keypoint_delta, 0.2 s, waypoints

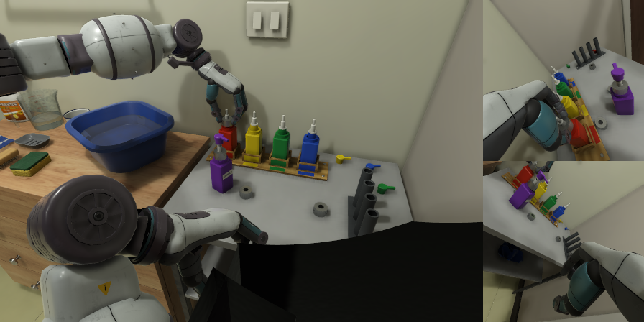R -19 396 249, 35 92 -17, 68 -12 72, 50, tips 22 23 154, 30 93 155, 6 93 154. L -51 365 771, 1 100 0, -98 1 18, 23, tips 20 -35 153, 29 -81 155, 5 -75 154. Base. Camera 1306, -1 57 82, 100 2 0

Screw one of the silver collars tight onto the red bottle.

R500499499497501498504500504t500500500i500499500m500500500 L500500498517500504483500495t502484496i500512497m501505498 B500500500
